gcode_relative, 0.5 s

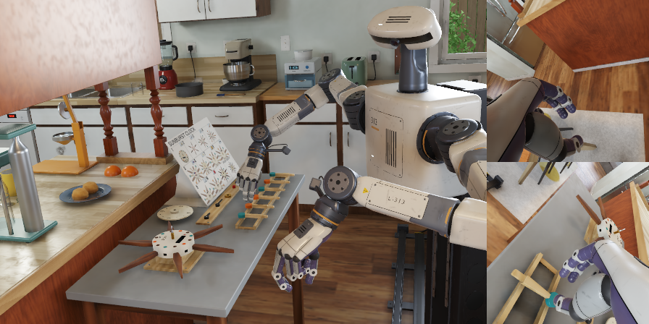R 350 -531 898, 17 -11 -98, 56 83 0, 25, tips 15 27 125, 23 67 125, 6 67 125, -10 40 66, -22 39 59. L 498 270 1018, 0 0 -100, -100 0 0, 33, tips 15 -23 124, 24 -71 126, 7 -71 126, -10 -40 66, -22 -39 59. Base. Camera 854 1184 1593, -26 -92 -30, -95 30 -8

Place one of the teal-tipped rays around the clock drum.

T1 G91 G1 X0.0 Y-0.2 Z-23.6 A0.0 B0.0 C0.0 S24.9
T2 G91 G1 X0.0 Y0.0 Z0.0 A0.0 B0.0 C0.0 S33.4
